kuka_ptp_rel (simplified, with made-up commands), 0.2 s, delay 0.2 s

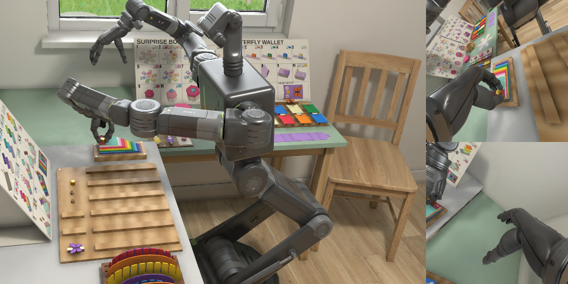R joints 100 99 -59 122 -88 84 -155, 368 -430 255, 0 0 -100, 100 0 0, 96, tips 15 -12 123, 21 106 124, 4 106 125, -13 107 122, -28 104 102. L joints 95 -22 -90 32 123 -100 -107, 437 -173 72, 0 0 -100, 96 29 0, 10, tips 15 -34 124, 24 -59 125, 6 -58 125, -10 -43 56, -22 -42 51. Torso joints 192. Base. Camera 711 1493 1060, -33 -80 -50, -94 33 10

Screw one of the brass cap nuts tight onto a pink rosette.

R: PTP_REL {A1 -0.09, A2 0.22, A3 -0.19, A4 -0.04, A5 0.03, A6 -0.28, A7 -0.20}
L: PTP_REL {A1 0.88, A2 8.51, A3 -2.33, A4 15.48, A5 -2.51, A6 16.48, A7 22.93}
L: GRIP(16.6)
L: SET_thumb({thumb_x -0.2, thumb_y 1.8, thumb_z 0.1})
L: SET_index({index_x 0.0, index_y -1.4, index_z -0.2})
L: SET_middle({middle_x 0.0, middle_y -2.3, middle_z -0.2})
